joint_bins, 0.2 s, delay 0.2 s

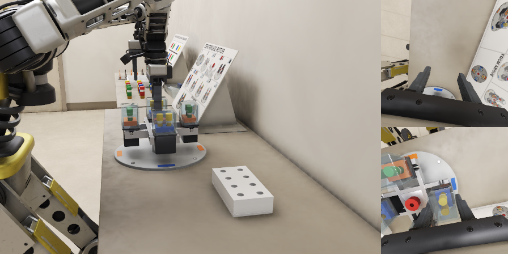R joints 117 -12 -114 88 -60 64 87, 340 118 121, 0 0 -100, 0 100 0, 46. L joints 116 82 -105 125 -81 96 -47, 330 333 172, 0 0 -100, 100 0 0, 60. Torso joints 330. Base. Camera 225 -960 367, 19 94 -28, 98 -20 0

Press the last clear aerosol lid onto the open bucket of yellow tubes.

129 129 129 128 129 130 128 140 128 128 128 128 128 128 128 140 128 128 128 128
